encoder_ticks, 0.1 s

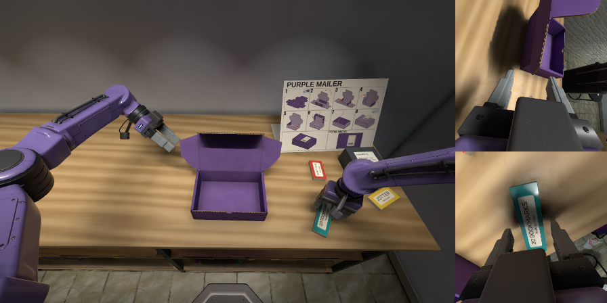R joints 144 37 -2 123 -57 -36 75, 392 -335 46, 0 0 -100, -49 -87 0, 68. L joints 89 36 77 52 4 -110 -35, 579 192 170, -32 -71 -62, -90 2 44, 60. Torso joints 752. Base. Head 0 50. Camera 127 0 663, 64 0 -77, 0 -100 0
3686,2474,2026,3448,1403,1640,2903,68,3066,2463,2924,2638,2095,793,1653,60,752,0,0,2048,2049,2616

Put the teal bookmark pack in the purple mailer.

3621,2460,2036,3427,1356,1690,2925,65,3066,2464,2924,2640,2095,793,1653,60,752,0,0,2048,2049,2616
